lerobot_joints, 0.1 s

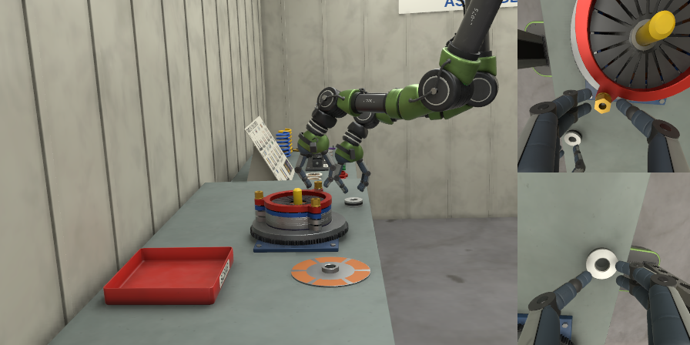R joints 16 -11 95 21 -54 141, 420 -294 61, -8 -2 -100, -96 -25 9, 33, tips 0 -26 145, 12 25 147, -12 25 147. L joints -38 18 71 -23 -61 -139, 526 -89 129, -7 1 -100, 100 -6 -7, 34, tips 0 27 145, 12 -25 146, -12 -25 146. Torso joints 839. Base. Camera 462 1613 519, 13 -97 -20, -99 -12 -6
{"right_j1.pos": 16.5, "right_j2.pos": -11.1, "right_j3.pos": 94.6, "right_j4.pos": 21.5, "right_j5.pos": -54.5, "right_j6.pos": 141.0, "right_grip.pos": 26, "right_thumb_x.pos": 0.0, "right_thumb_y.pos": -25.8, "right_thumb_z.pos": 145.3, "right_index_x.pos": 11.5, "right_index_y.pos": 24.7, "right_index_z.pos": 146.9, "right_middle_x.pos": -11.5, "right_middle_y.pos": 24.6, "right_middle_z.pos": 146.8, "left_j1.pos": -38.3, "left_j2.pos": 18.2, "left_j3.pos": 71.4, "left_j4.pos": -22.9, "left_j5.pos": -60.9, "left_j6.pos": -139.3, "left_grip.pos": 27, "left_thumb_x.pos": 0.0, "left_thumb_y.pos": 26.6, "left_thumb_z.pos": 145.4, "left_index_x.pos": 11.5, "left_index_y.pos": -25.0, "left_index_z.pos": 146.3, "left_middle_x.pos": -11.5, "left_middle_y.pos": -24.8, "left_middle_z.pos": 146.4, "t1.pos": 839.3, "forward.pos": 0.0, "left.pos": 0.0, "turn_left.pos": 0.0}

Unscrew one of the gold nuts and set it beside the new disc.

{"right_j1.pos": 16.5, "right_j2.pos": -11.1, "right_j3.pos": 94.6, "right_j4.pos": 21.5, "right_j5.pos": -54.5, "right_j6.pos": 141.0, "right_grip.pos": 27, "right_thumb_x.pos": 0.0, "right_thumb_y.pos": -26.0, "right_thumb_z.pos": 145.3, "right_index_x.pos": 11.5, "right_index_y.pos": 25.1, "right_index_z.pos": 146.9, "right_middle_x.pos": -11.5, "right_middle_y.pos": 25.0, "right_middle_z.pos": 146.9, "left_j1.pos": -38.3, "left_j2.pos": 18.2, "left_j3.pos": 71.4, "left_j4.pos": -22.8, "left_j5.pos": -60.9, "left_j6.pos": -139.3, "left_grip.pos": 23, "left_thumb_x.pos": 0.0, "left_thumb_y.pos": 22.6, "left_thumb_z.pos": 145.4, "left_index_x.pos": 11.5, "left_index_y.pos": -21.0, "left_index_z.pos": 146.3, "left_middle_x.pos": -11.5, "left_middle_y.pos": -20.8, "left_middle_z.pos": 146.4, "t1.pos": 839.3, "forward.pos": 0.0, "left.pos": 0.0, "turn_left.pos": 0.0}
